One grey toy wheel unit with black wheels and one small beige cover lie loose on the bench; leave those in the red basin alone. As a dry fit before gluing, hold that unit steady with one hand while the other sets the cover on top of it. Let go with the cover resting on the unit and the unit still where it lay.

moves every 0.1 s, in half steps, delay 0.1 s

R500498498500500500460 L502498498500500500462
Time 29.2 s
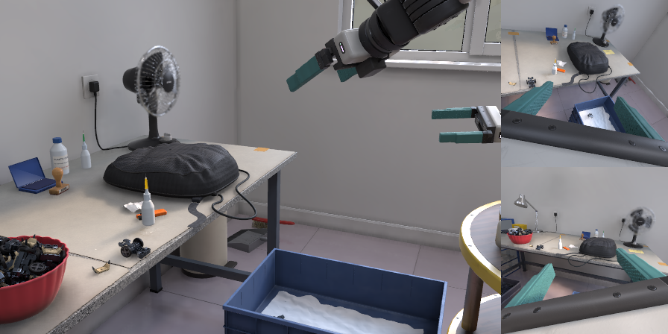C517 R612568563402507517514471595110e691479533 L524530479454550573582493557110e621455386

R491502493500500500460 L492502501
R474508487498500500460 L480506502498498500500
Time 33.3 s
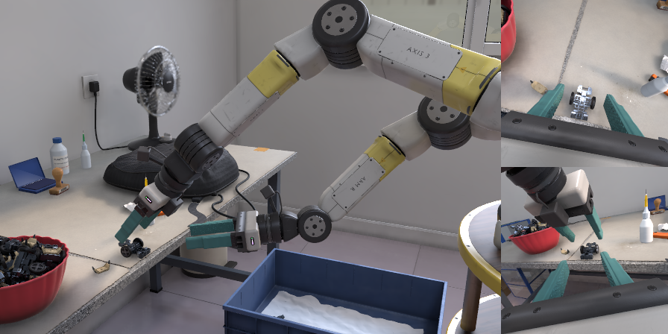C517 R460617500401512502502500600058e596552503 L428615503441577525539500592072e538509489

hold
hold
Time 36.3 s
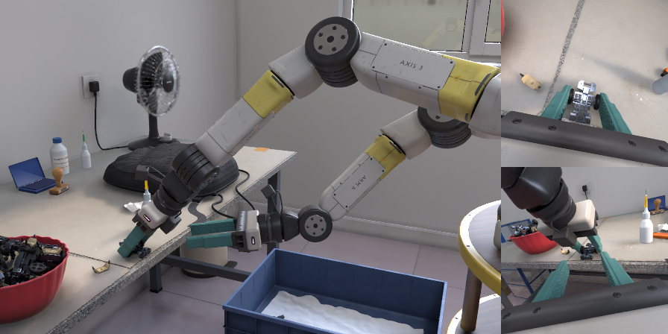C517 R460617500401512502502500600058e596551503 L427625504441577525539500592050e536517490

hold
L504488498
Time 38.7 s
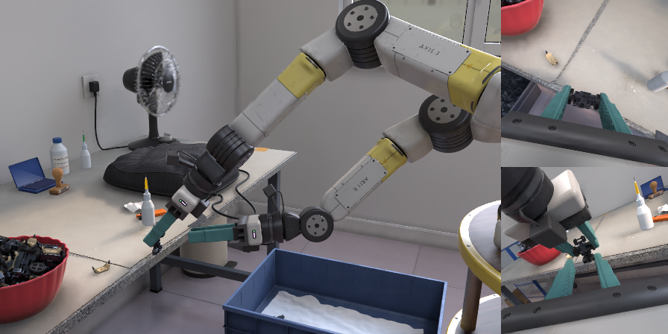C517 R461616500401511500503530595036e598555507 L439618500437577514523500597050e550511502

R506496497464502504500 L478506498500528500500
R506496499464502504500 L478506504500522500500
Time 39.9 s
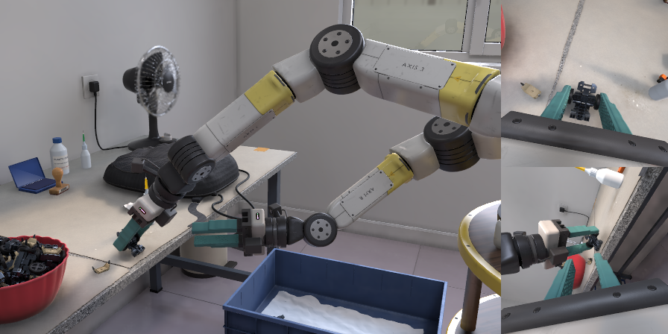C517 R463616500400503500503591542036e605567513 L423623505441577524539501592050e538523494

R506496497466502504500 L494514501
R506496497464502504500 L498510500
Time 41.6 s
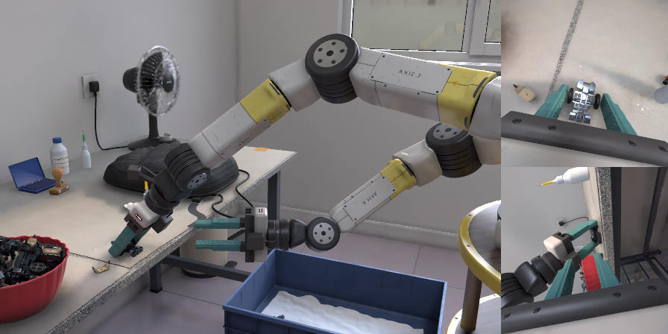C517 R464615499400500501500600500036e607570514 L422626506441577525539500592060e536526493

L512494495500500498500
L517494492500500496500
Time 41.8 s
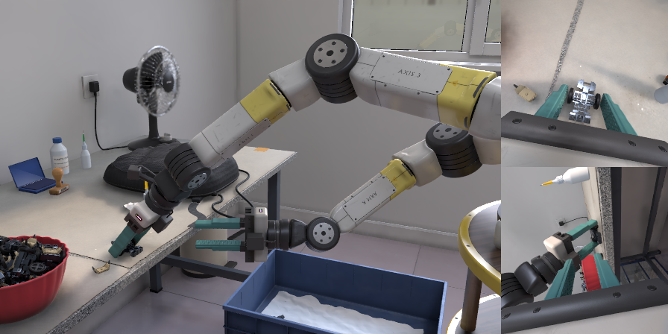C517 R464615500400500501500600500036e607570514 L422626506441577525539500592060e537525493

L525494489497500492500
L529496487497500490500
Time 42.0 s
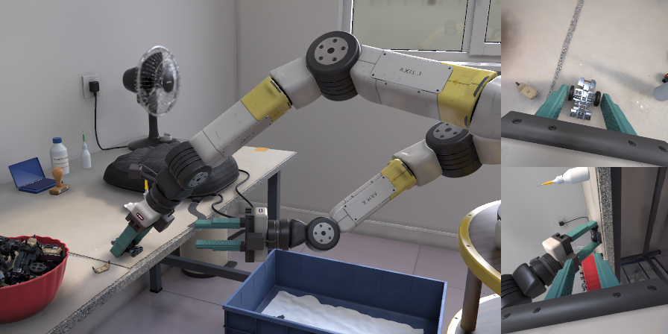C517 R464615499400500501500600500036e607570514 L424626505443578524539500592060e537523493

L527500487497500492500
L521502490497500494500
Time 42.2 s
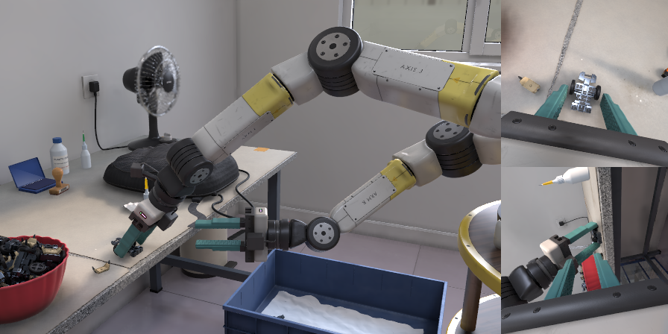C517 R464615499400500501500600500036e607570514 L427626504445581523539500592060e538521493

L515502494e505508508
hold
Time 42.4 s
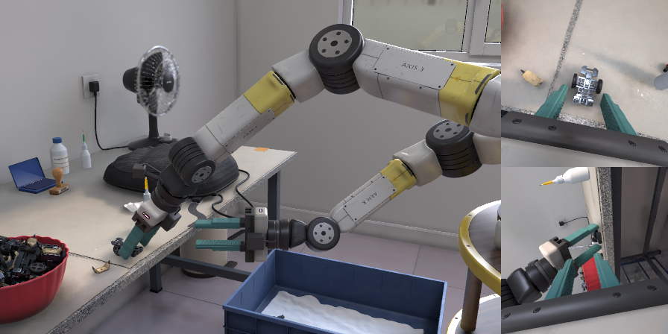C517 R464615499400500501500600500036e607570514 L429626503447582523539500592060e538521494

hold
hold
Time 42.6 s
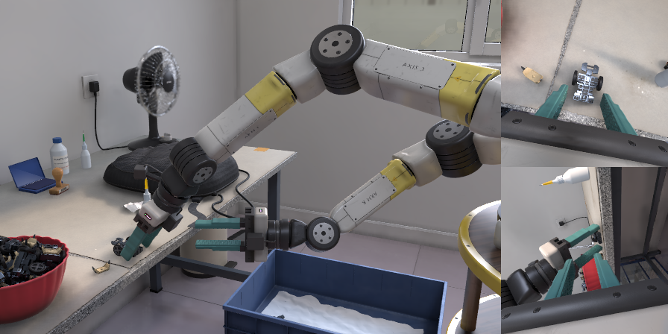C517 R464615499400500501500600500036e607570514 L429626503447582523539500592060e539521494

L504498498500500500469
hold
hold
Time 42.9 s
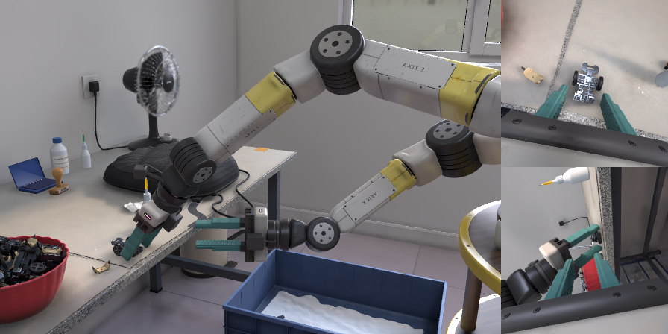C517 R464615499400500501500600500036e607570514 L429627503447582522539500592060e539521494

L502496500
hold
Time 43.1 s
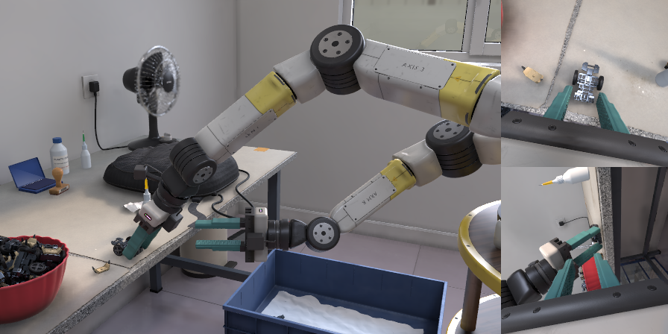C517 R464615499400500501500600500036e607570514 L429627503447582522539500592033e539521494

hold
hold
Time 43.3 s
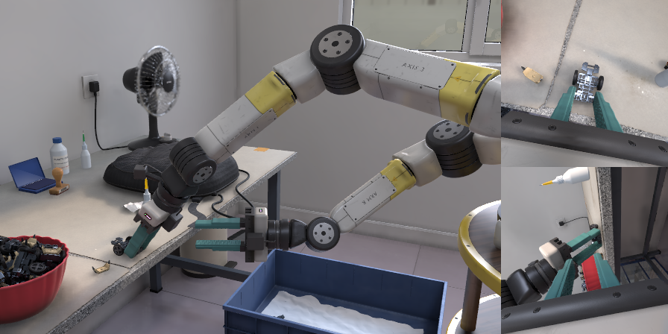C517 R464615499400500501500600500036e607570514 L429627503447582522539500592033e539521494

L504498500500500500495
hold
hold
L502496498
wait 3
L504488500
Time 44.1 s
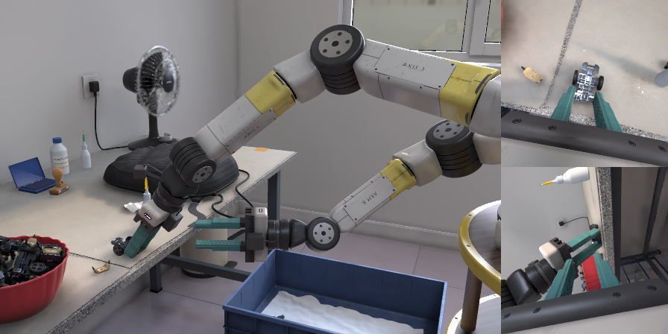C517 R464615499400500501500600500036e607570514 L429627503447582522539500592033e539521494

L508478499500498500500
L522464496500494498500
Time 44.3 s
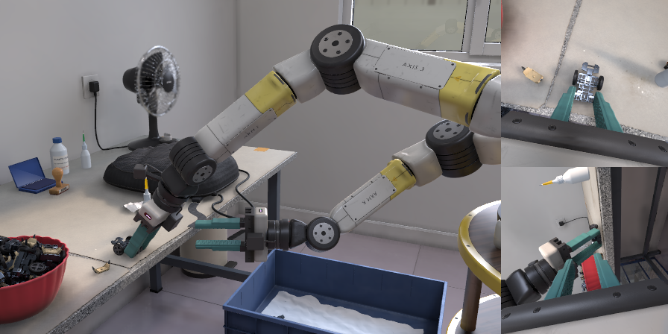C517 R464615499400500501500600500036e607570514 L430625503447582522539500592033e539520495

L536458494500488496500
L547460491499478494500
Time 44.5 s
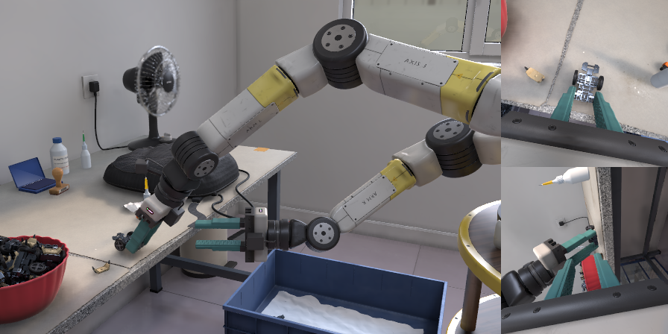C517 R464615499400500501500600500036e607570514 L432621502447582521536499593033e543515496

L557470490497470490500
L565480489497466490500e559492548
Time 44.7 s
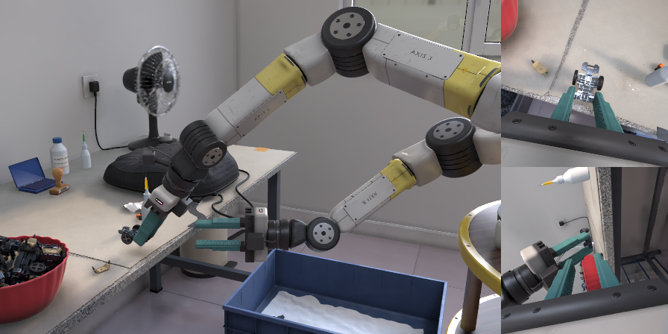C517 R464615500400500501500600500036e607570514 L438617502448584516527499596033e548510500

L565486489497466490500
L561492492497472490500
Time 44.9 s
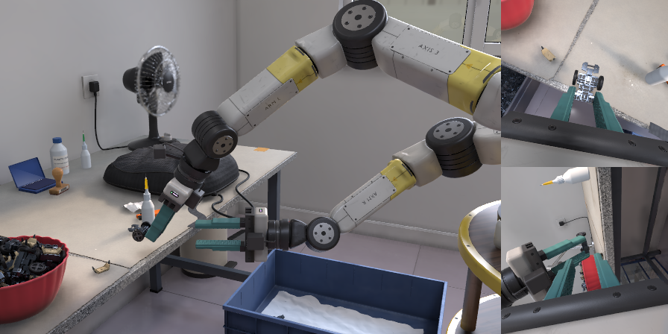C517 R464615499400500501500600500036e606570514 L445616501450586508515499599033e555509505

L553498492497478492500
L538500496498488496500
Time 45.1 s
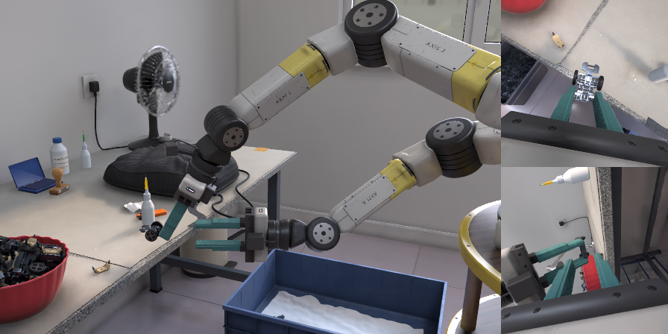C517 R464615499400500501500600500036e606570514 L451615500452588503505499600033e560509508

L524500497
hold
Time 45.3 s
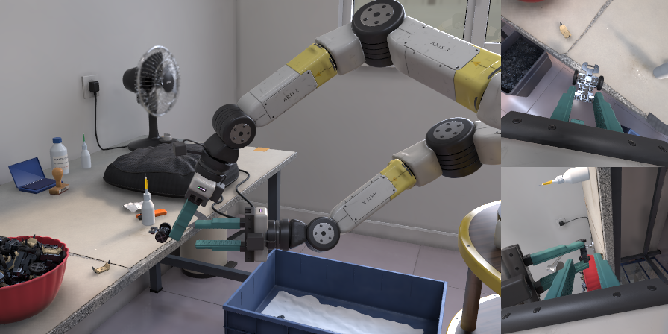C517 R464615499400500501500600500036e606570514 L454615500453588500501500600033e561509509

hold
hold
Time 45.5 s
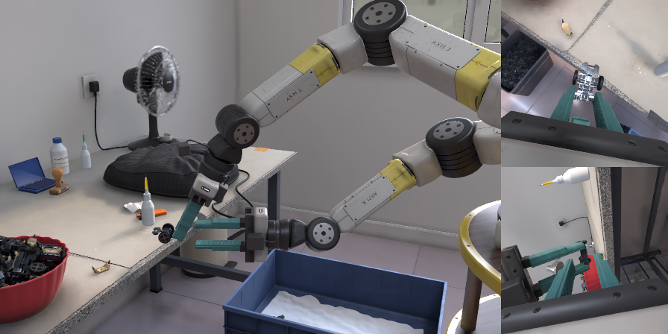C517 R464615499400500501500600500036e606570514 L455615500453588500501500600033e562509509

hold
R496498498
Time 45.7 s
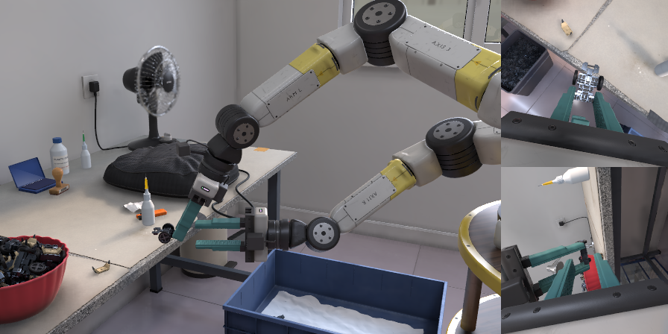C517 R464615500400500501500600500036e606570514 L455616500453588500501500600033e562509509

R486498499
R476498499
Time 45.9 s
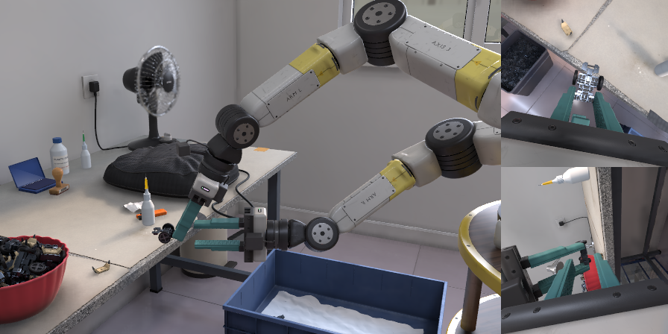C517 R462616500400500501500600500036e605571512 L455616500453588500501500600033e562509509

R470496499 L504498500
R472498499
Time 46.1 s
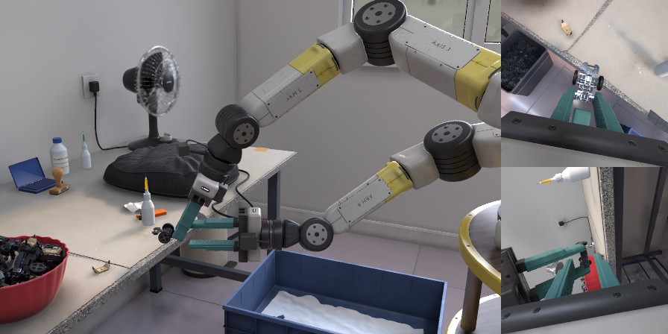C517 R459615500400500501500600500036e603572508 L455616500453588500501500600033e562509509

R478496500498502502500
R486496499
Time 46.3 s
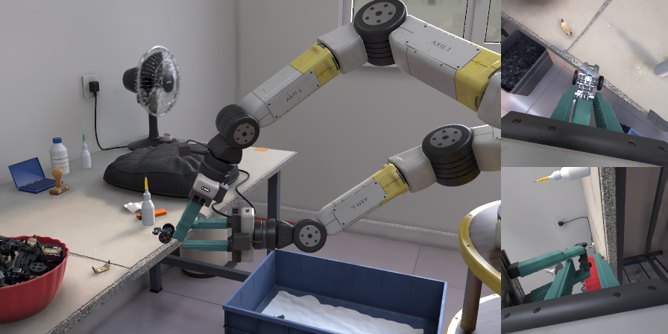C517 R456615500400500501500600500036e601573504 L455616500453588501501500600033e562509509

R492496499500500500500
hold
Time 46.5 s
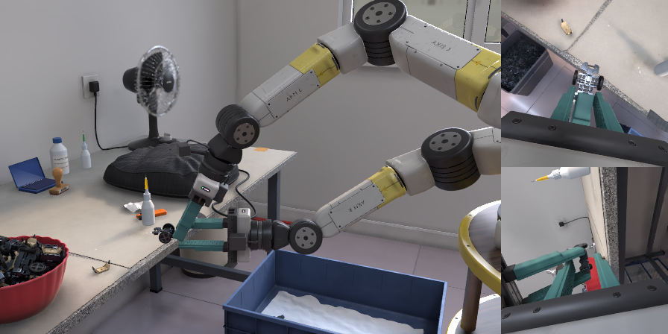C517 R454615500400500501500600500036e600573501 L455616500453588501501500600033e562509509

hold
hold
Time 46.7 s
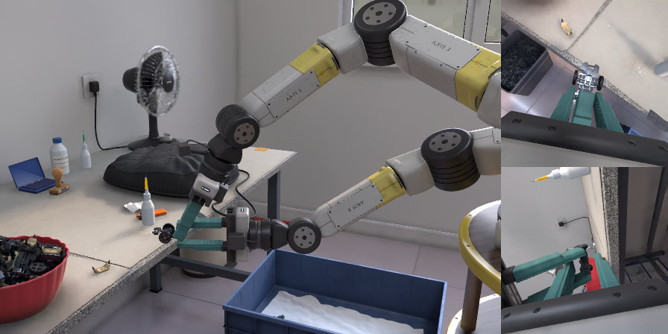C517 R454615500400500501500600500036e600573501 L455616500453588500501500600033e562509509

R504496498500500500473
hold
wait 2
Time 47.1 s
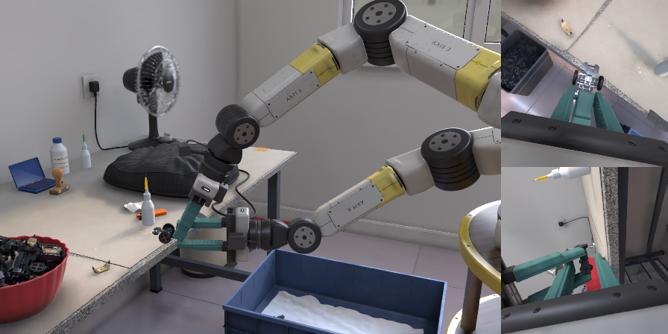C517 R454615500400500501500600500035e600573501 L455616500453588500501500600033e562509509

hold
hold
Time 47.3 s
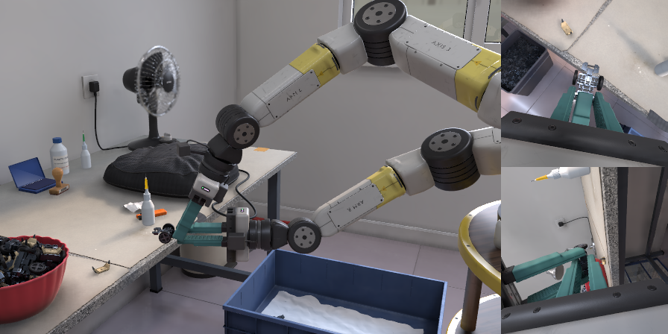C517 R454615500400500501500600500012e600573501 L455615500453588500501500600033e562509509

hold
R504496498500500500497
R504496498500500500497
R504496498500500502497
R504496498500500502497
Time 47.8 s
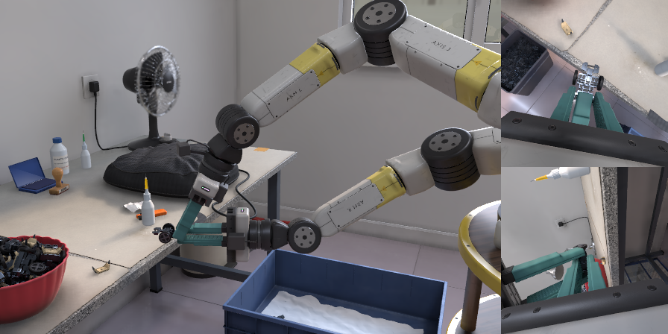C517 R454615500400500501500600499012e600573501 L455615500453588500501500600033e562509509

R504496498500500500497
R504496500500500500497
R502496500500500500497 L502498500502500500525
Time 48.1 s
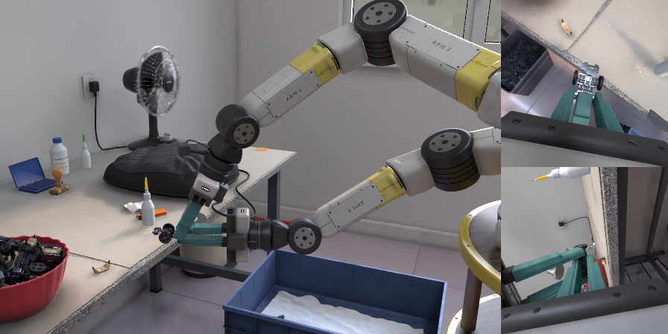C517 R454615500400500501500600499012e600573501 L455615500453588500501500600033e562509509

R502496498500500500497
R504496498 L502498498
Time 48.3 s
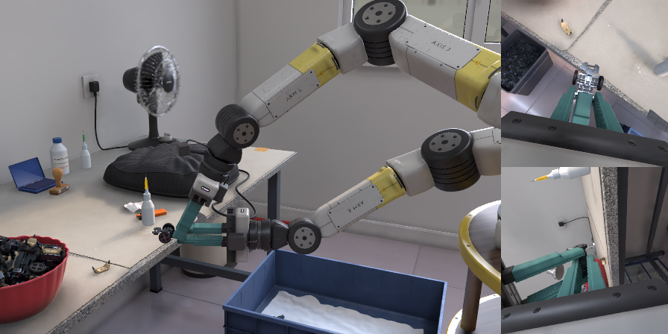C517 R454616500400500501500600500012e600573501 L455616500453588501501500600036e561509509

hold
hold
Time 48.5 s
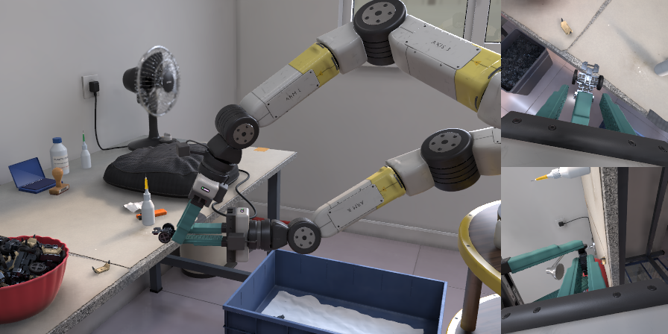C517 R454615500400500501500600499012e600573501 L455616500453588501501500600058e561509509

hold
L502496498
L502484498
L499472494
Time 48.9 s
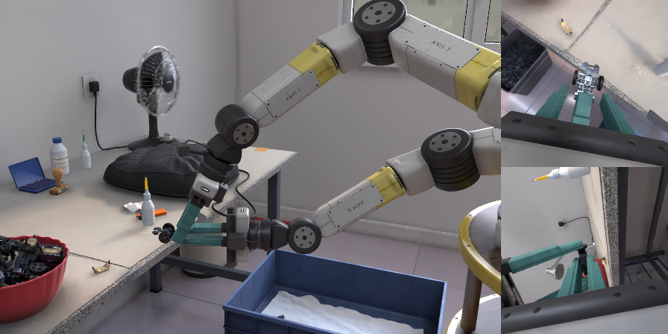C517 R454615500400500501500600499012e600573501 L455615500453588501501500600058e562508509

L483456488500502502500
L463446478500508502500
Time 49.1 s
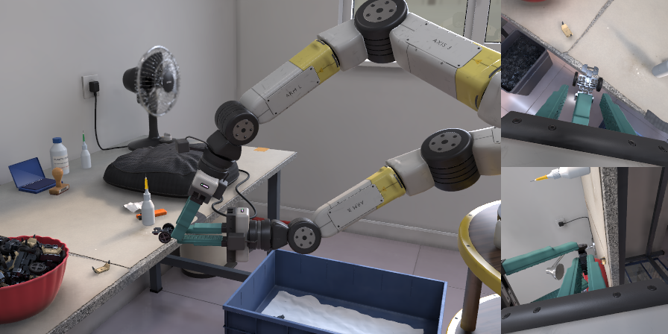C517 R454615500400500501500600499012e600573501 L454612499453588501502499600058e561506508

L451452471500518502500
L445468470500528504500e445488452
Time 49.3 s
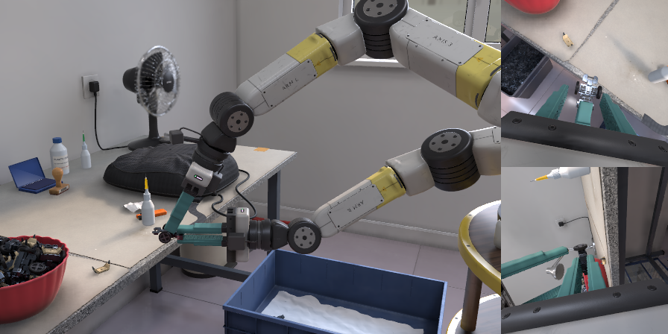C517 R454615500400500501500600499012e600573501 L449606496452588503506500600058e557503503

L443480474502532504500
L447488475502534504500
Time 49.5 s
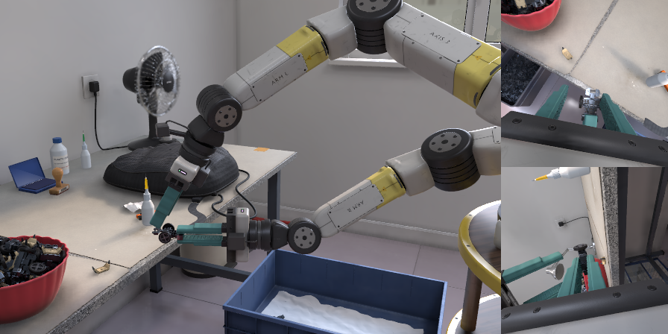C517 R454616500400500501500600499012e600573501 L443603493452587509517500598058e551502497

L451494477502534504500
L454496479502532504500
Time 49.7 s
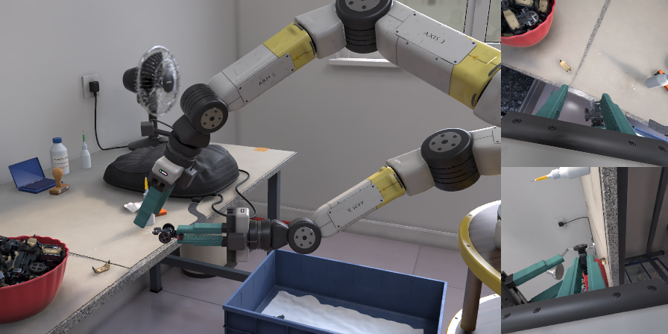C517 R454616500400500501500600499012e600573501 L437603491453587516530499595058e544502491

L453502477502532504500
L453506477503534506500
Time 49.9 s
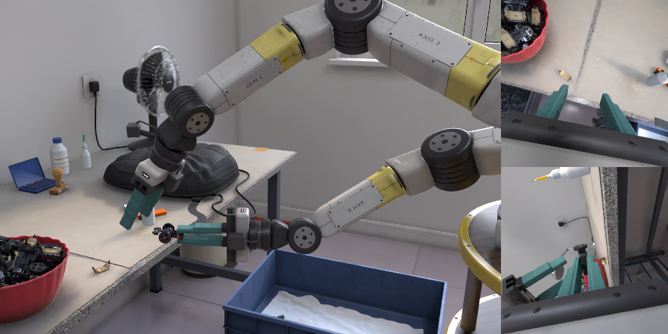C517 R454615500400500501500600499012e600573501 L431603489454586522541499591058e538503485

L453514477503534506500
L455520477502532504500e444558448
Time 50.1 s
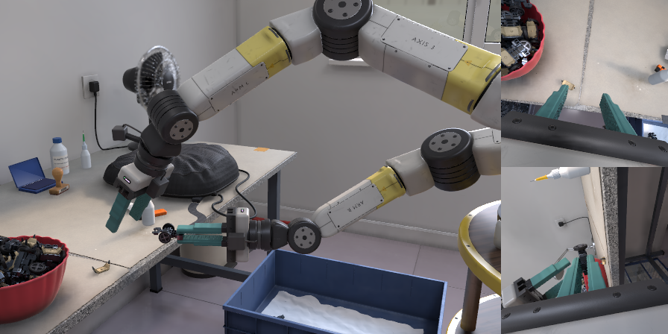C517 R454615500400500501500600499012e600573501 L426604486456585528553500585058e532507478

L460530480502528504500
L468538485502524504500
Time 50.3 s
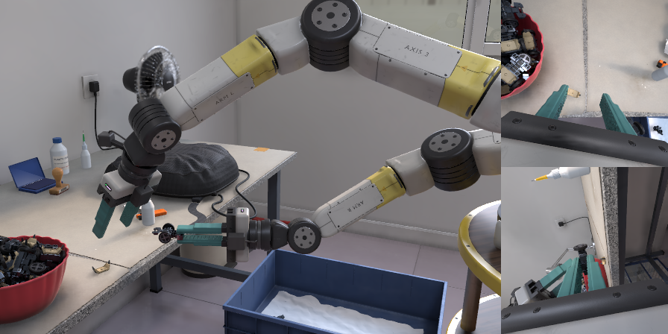C517 R454615500400500501500600499012e600573501 L420607484459585534563500578058e526514473

L483532490502514502500
L495522494
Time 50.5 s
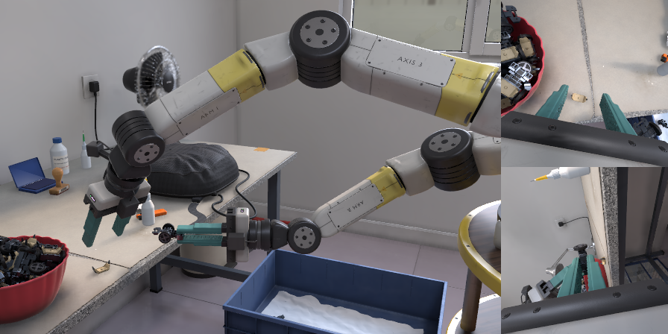C517 R454616500400500501500600499012e600573501 L417612482461584537569500573058e523519469

L502508500500502502500
hold
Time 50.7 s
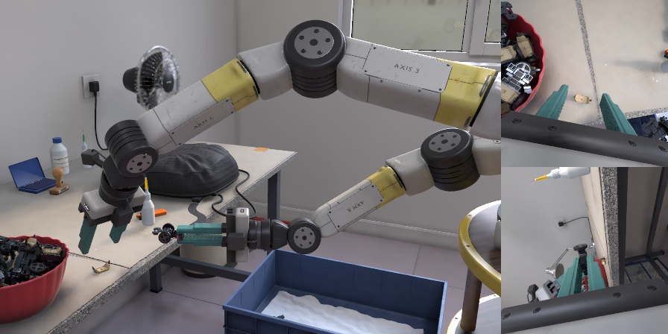C517 R454615500400500501500600499012e600573501 L417614482461584538570499572058e523520469

hold
hold
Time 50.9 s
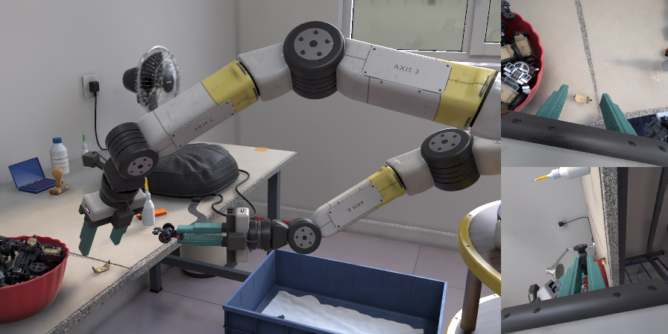C517 R454615500400500501500600499012e600573501 L417614482461584538570500572058e523520469

L498504504
L495512509
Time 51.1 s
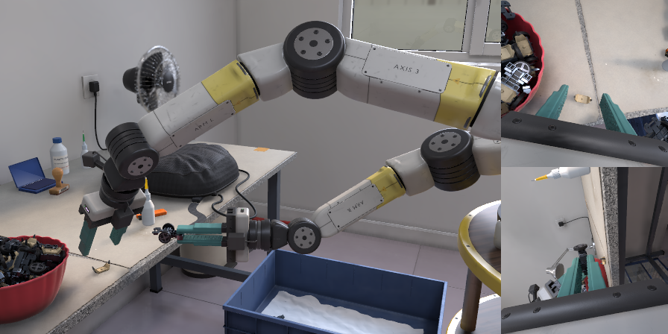C517 R454615500400500501500600499012e600573501 L416614483461584538570500572058e522520469

L495524509
L497534506
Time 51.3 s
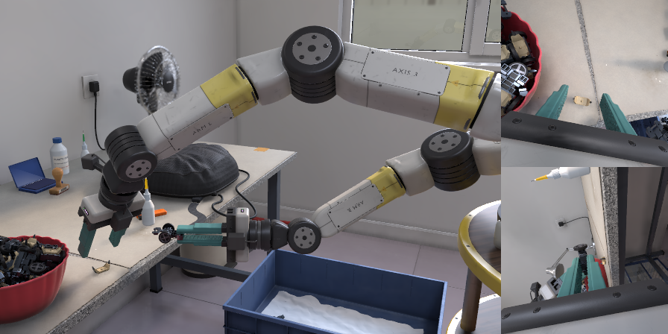C517 R454615500400500501500600499012e600573501 L415617484461584538570500572058e522523469

L500534502
L502526500
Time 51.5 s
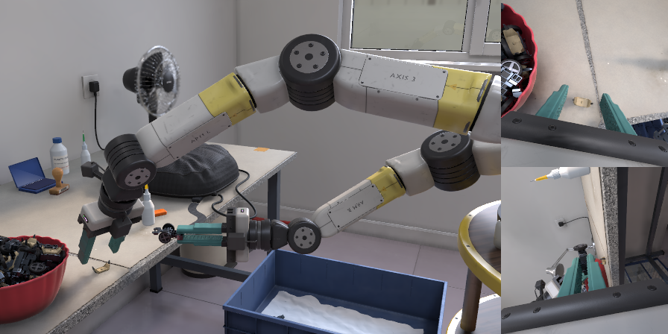C517 R454616500400500501500600499012e600573501 L415621484461584538570500572058e521526468

L502516500
L502508500
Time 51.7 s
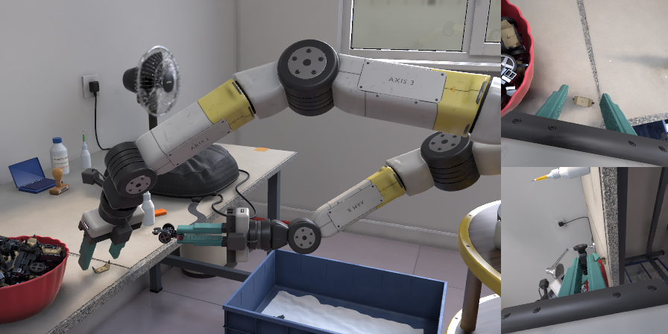C517 R454615500400500501500600499012e600573501 L415624484461584538570500572058e521528468

hold
hold
